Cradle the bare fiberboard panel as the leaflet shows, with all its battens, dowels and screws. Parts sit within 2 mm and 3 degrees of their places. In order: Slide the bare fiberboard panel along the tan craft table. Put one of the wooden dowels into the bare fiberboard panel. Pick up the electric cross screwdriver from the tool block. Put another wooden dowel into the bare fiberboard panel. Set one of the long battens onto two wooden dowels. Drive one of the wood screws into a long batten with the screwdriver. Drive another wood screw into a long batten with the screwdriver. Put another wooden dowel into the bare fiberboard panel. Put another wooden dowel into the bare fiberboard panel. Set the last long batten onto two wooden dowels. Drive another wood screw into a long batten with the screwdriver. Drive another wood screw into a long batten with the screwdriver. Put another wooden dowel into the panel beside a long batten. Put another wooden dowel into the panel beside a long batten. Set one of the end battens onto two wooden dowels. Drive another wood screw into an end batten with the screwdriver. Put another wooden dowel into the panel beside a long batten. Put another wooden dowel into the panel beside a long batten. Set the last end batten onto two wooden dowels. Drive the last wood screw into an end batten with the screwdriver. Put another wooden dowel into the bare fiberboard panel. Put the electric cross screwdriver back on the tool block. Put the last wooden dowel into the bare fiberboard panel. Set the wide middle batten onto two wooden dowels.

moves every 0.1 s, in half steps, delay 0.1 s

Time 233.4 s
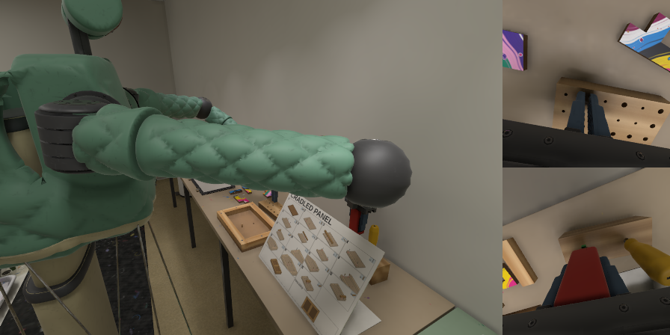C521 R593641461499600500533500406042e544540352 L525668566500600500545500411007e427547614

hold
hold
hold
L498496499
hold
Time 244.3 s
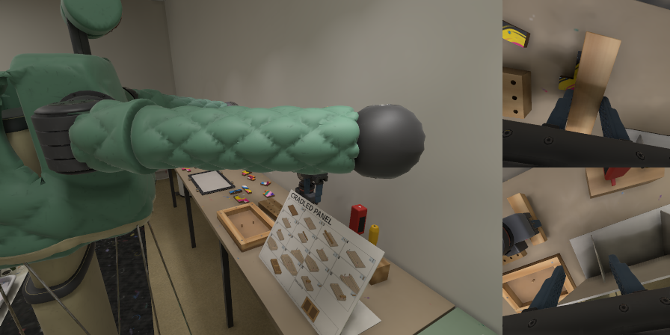C521 R552614471499600500533500405066e545525349 L554661514501600500542500409039e467551587

L397492541500498500500e437496554
L395492533e440490549
L393492522
L392490514
L391492504
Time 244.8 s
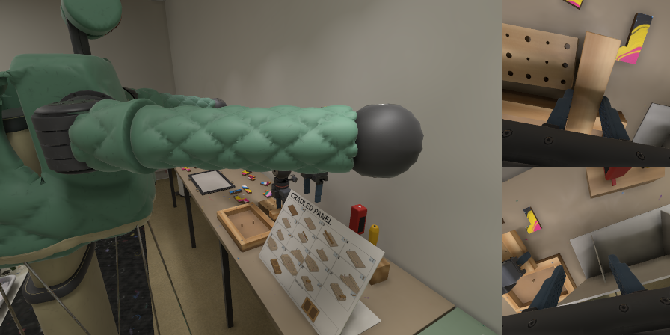C521 R552614471499600500533500405066e545525349 L528659523501600500543500410039e449548603

L388492494e452498528
L389492483e458500522
L395490477e464504517
L391494475501498503500e460510519
L400494476e467512514
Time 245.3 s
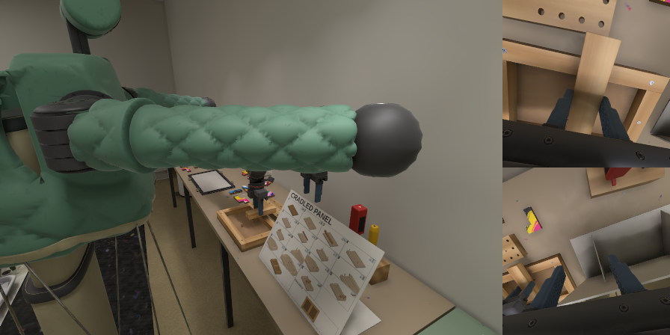C521 R552614471499600500533500405066e545525349 L500658520501600500543500410039e434547611

L427506482e481512507
L457518488500500500500
L480518494
hold
hold
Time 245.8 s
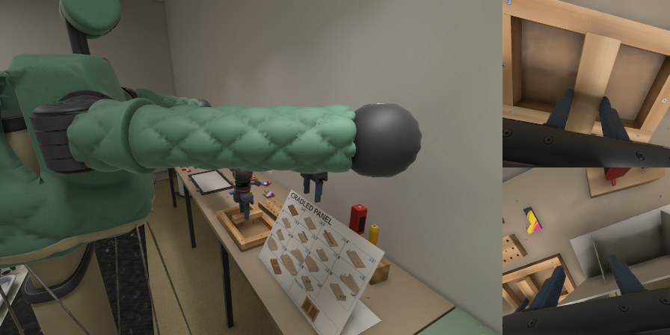C521 R552614471499600500533500405066e545525349 L487661517500600500544500410039e427550614

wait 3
L499496497
hold
hold
L498506496
L496514495
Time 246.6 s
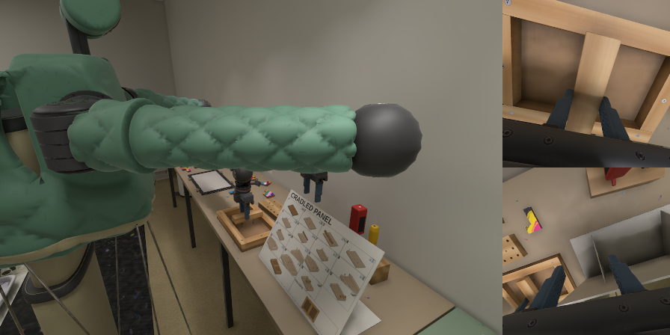C521 R552614472499600500533500405066e545525349 L487661517500600500544500410039e427550614

L495514497
L497510498
L498510499
L499514497
L499518497
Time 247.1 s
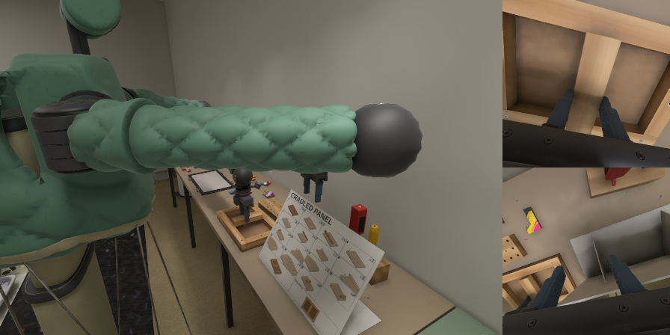C521 R552614472499600500533500405066e545525349 L486664517500600500544500410039e428552613

L498516499
L498508499
hold
hold
hold
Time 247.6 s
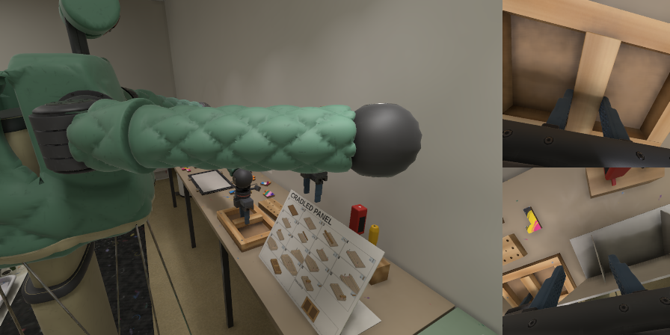C521 R552614471499600500533500405066e545525350 L486667517500600500544500410039e428554613

L498500499
L498496499500500500510
L499496497500500500508
hold
hold
L497496498
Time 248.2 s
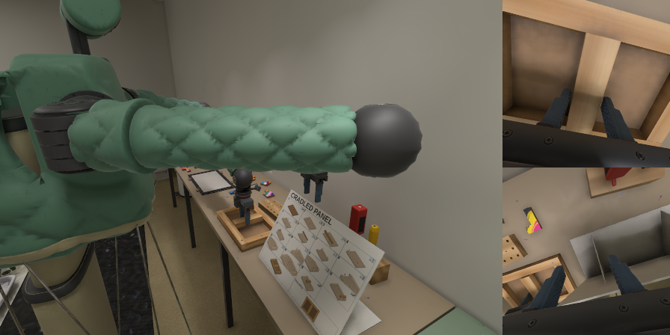C521 R552614472499600500533500405066e545525350 L487667517500600500544500410047e428554613

hold
L498494499
L506488502e511490498
L515480506e514484497
L517478507
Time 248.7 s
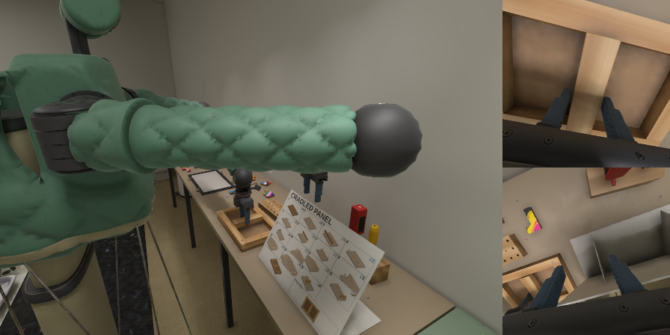C521 R552614471499600500533500405066e545525349 L487666517500600500544500410047e428553613

L514480505
L508486503
hold
hold
L498498496500500500460
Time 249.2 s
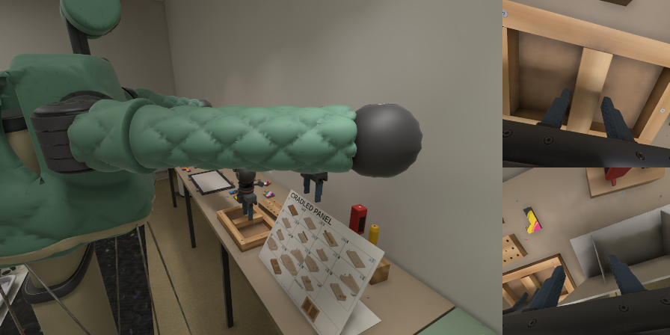C521 R552614472499600500533500405066e545525349 L490662519500600500544500410047e428550613

L499498497500500500460
L499496497500500500460
L498496499500500500460
L497496498500500500478
hold
L497500498
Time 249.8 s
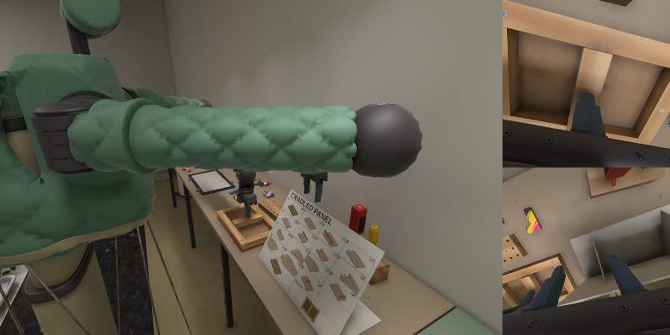C521 R552614471499600500533500405066e545525349 L490662519500600500544500410000e428550613

L498510499
L497522501
L497528501
L496534499
L494544501
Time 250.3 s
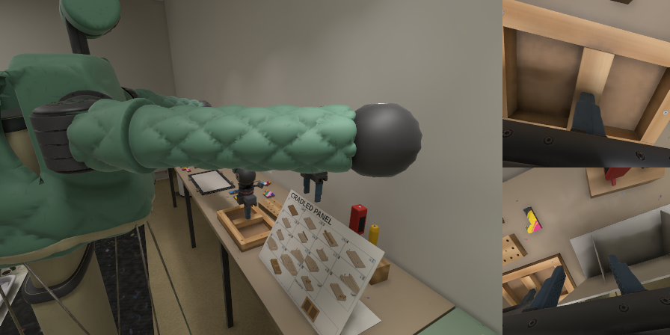C521 R552614471499600500533500405066e545525350 L490664519500600500544499410000e428552613

L493550503e516524487
L493546503
L493544503502500501500
L493542503
hold
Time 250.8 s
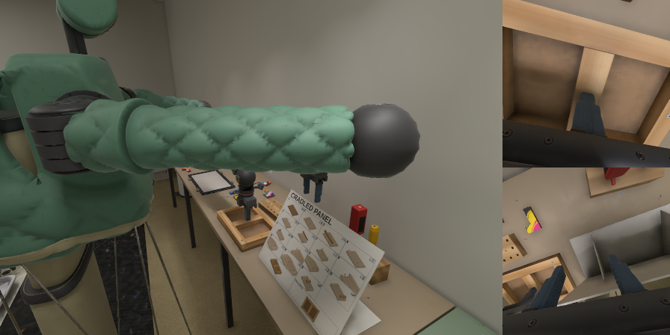C521 R552614471499600500533500405066e545526350 L490666519500600500544500410000e429552612

L493536503
L496514499
L495488497
L485478490
L471476483
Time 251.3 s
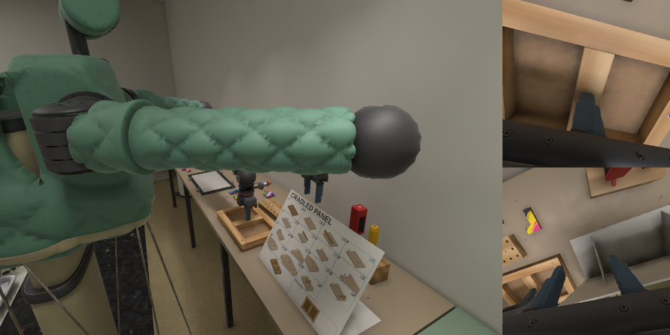C521 R553615472499600500533500405066e545526350 L490665519500600500544500410000e429552613

L461488479e500500500
L463502480e505506496
L475518488e509510494
L488532497e507520493
L496536502e507520493
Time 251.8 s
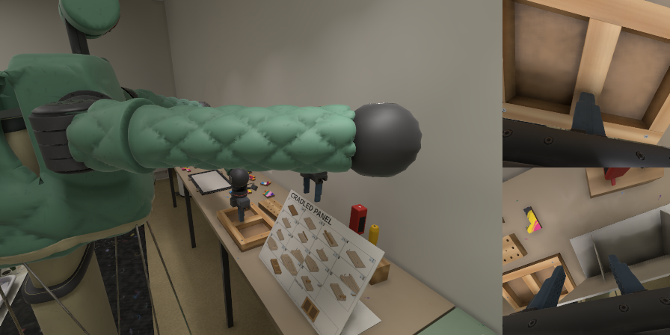C521 R552614471499600500533500405066e545525349 L483666515500600500544500410000e428553613

L498538503
L498542503
hold
hold
hold
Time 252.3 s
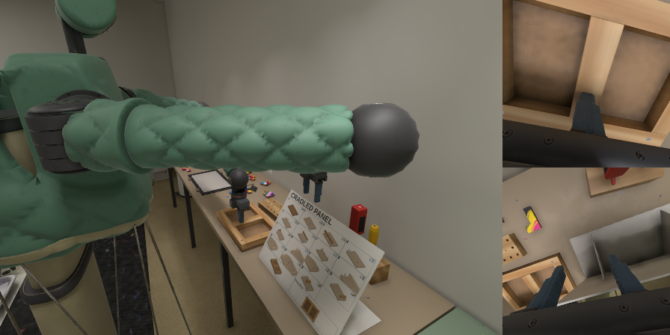C521 R552614471499600500533500405066e545526350 L482666515501600500544500410000e427554613

L497512501
L502486501
L525478510e510484500
L550476519e518476498
L564486527e526484491
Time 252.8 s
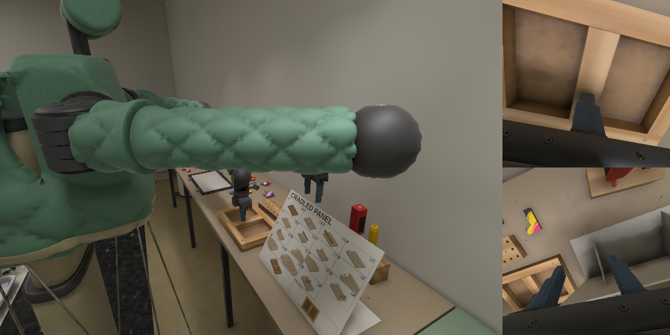C521 R553614472499600499532500405066e545526350 L486664517500600500544500410000e427553613

L560500526e527492489
L541516518
L514530507
R498500499 L496538502
L493540503
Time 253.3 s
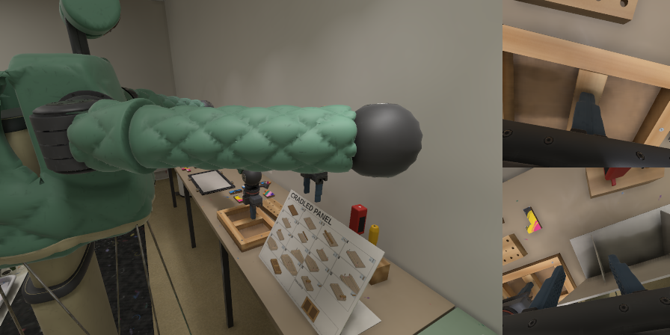C521 R552614471499600500533500405066e545525349 L496666522500600500544500410000e431551612

L493544503
hold
hold
hold
L496512499
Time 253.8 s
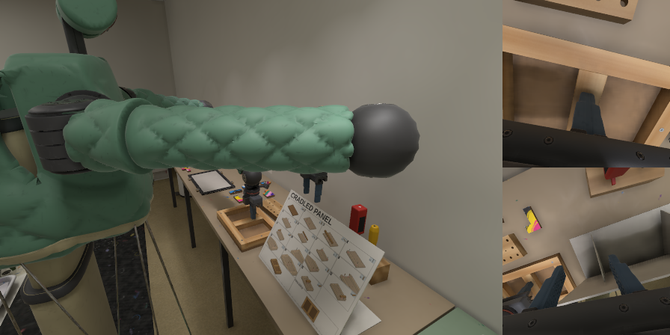C521 R552614471499600500533500405066e545526350 L496666522500600500544500410000e431552612

L493488496e504494501
L472478484e498492503
L447474471e493496503
L428486463e488508504
L430500465e493516500
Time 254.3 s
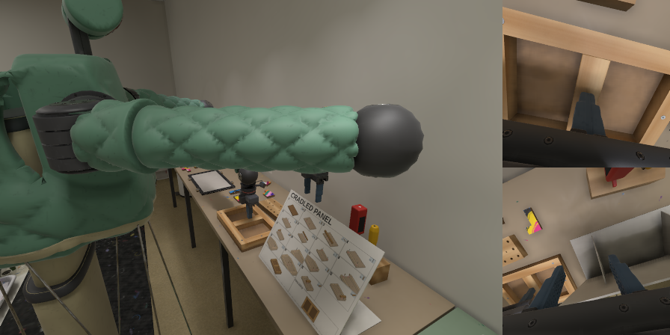C521 R553614472499600500533500405066e545525350 L490664519500600500544500410000e429551613

L456518480e501520496
L483530493e507520493
L496538502e508522491
L498538503e508520491
L498540503
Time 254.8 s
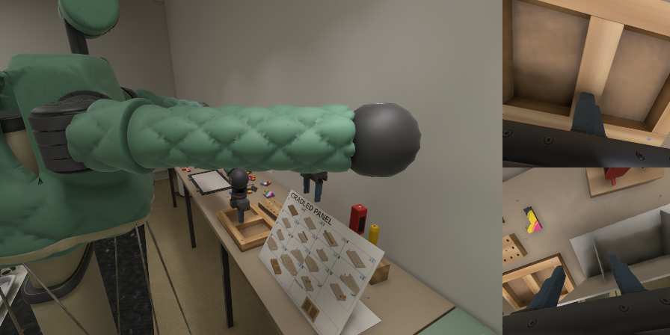C521 R552614471499600500533500405066e545525350 L482666515500600500544500410000e427554613

hold
hold
hold
L497512501
L502486501
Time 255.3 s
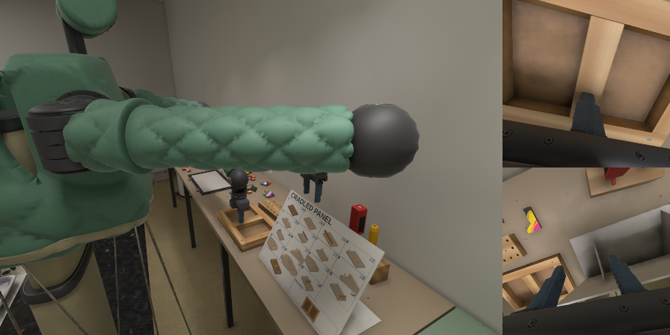C521 R552614471499600500533500405066e545526350 L482667515501600500544500410000e428554613

L525478510e510484500
L551476520e518476498
L564486527e524482492
L561500527e527492489
L539516517
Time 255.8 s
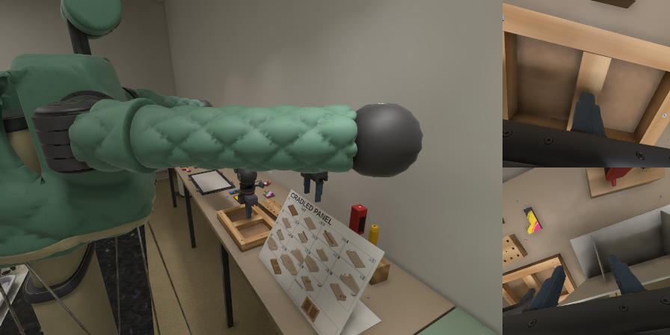C521 R552614472499600500533500405066e545525349 L493664520500600500544500410000e429551613

L514530507
L496536502
L493540503
L493542503
hold
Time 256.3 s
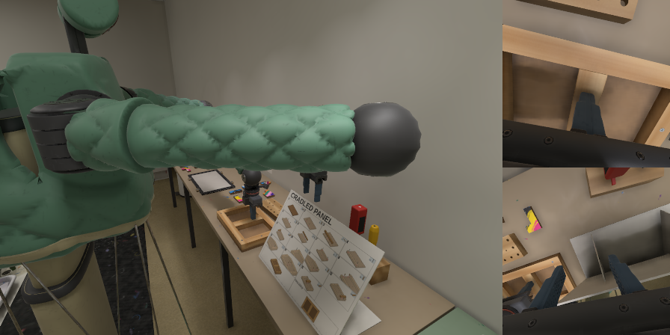C521 R552613471499600500533500405066e545525350 L496667522500600500544500410000e431552612

L493542503
hold
L493536503
L496512499
L493488496e506494499
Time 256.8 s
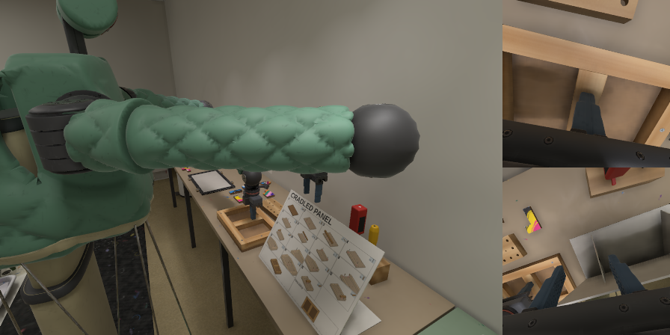C521 R552614471499600500533500405066e545526350 L496667522500600500544500410000e431552612

L472478484e501490503
L447474471
L428486463
L431500466
L456518480
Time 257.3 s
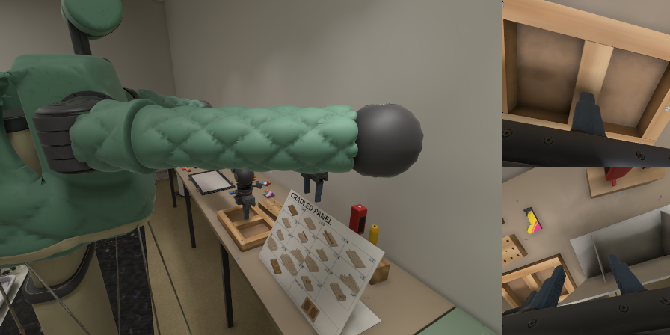C521 R552614472499600500533500405066e545525349 L486664517500600500544500410000e428552613

L480530494e508518491
L496536502e513512492
L498536503
L498540503
hold
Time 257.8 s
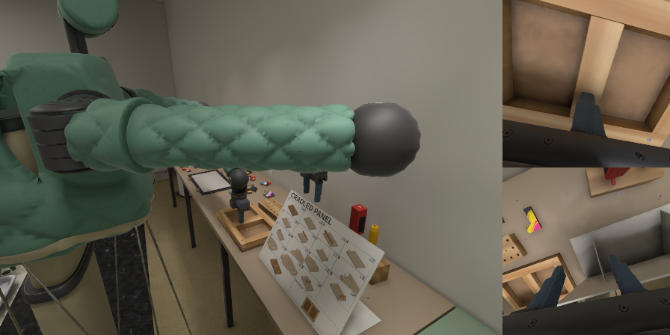C521 R552614471499600500533500405066e545525350 L482667515500600500544500410000e428554613

hold
hold
L498516503
L498490503
L498458503
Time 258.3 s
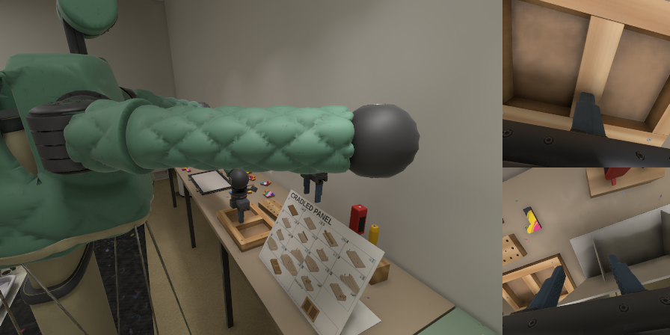C521 R552614471499600500533500405066e545526350 L482667515500600500544500410000e428554613

L494424498500500500540e491460513
L477410487501500498540e492456512
L461410476501500498540e492464509
L451416469500500500540e490472508
L454422471500500500540e493472507
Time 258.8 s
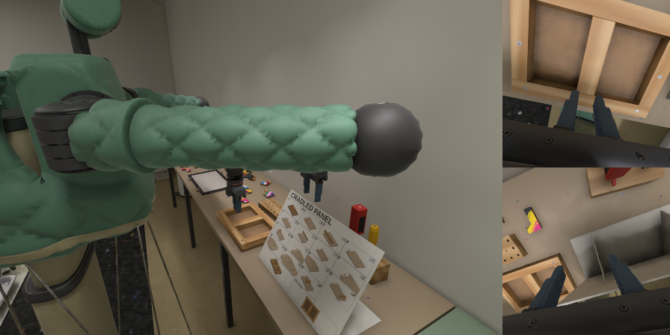C521 R552614471499600500533500405066e545525349 L478649514501600500544500410034e424546616

L464436475500500500540
L475454483500500500540
L485478490502500501529
L493492496
hold
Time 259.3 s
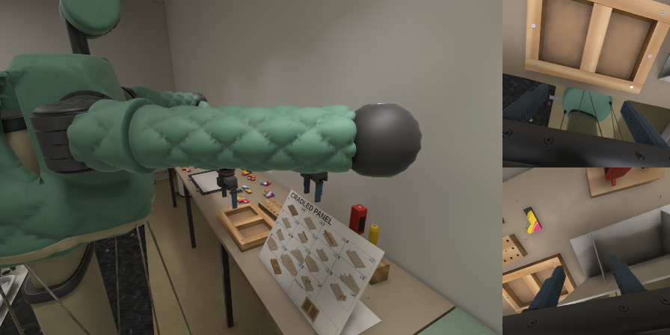C521 R552614472499600500533500405066e545525350 L471637509501600501544500410110e421542617

hold
hold
hold
hold
hold
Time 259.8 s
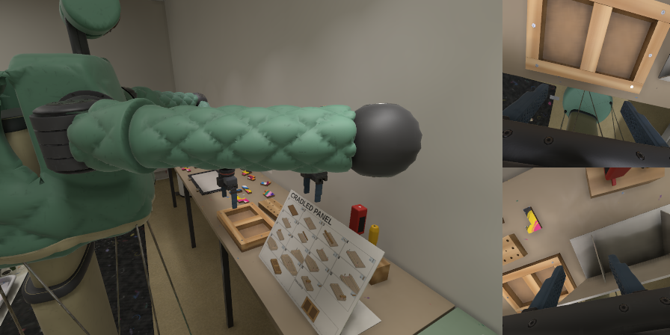C521 R552614471499600500533500405066e545525349 L471637509501600501544500410110e422542617

hold
hold
hold
hold
hold
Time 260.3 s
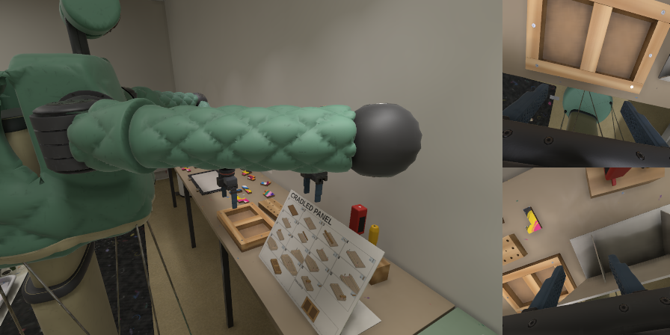C521 R552614472499600500533500405066e545525349 L471637509501600501544500410110e422542617

done
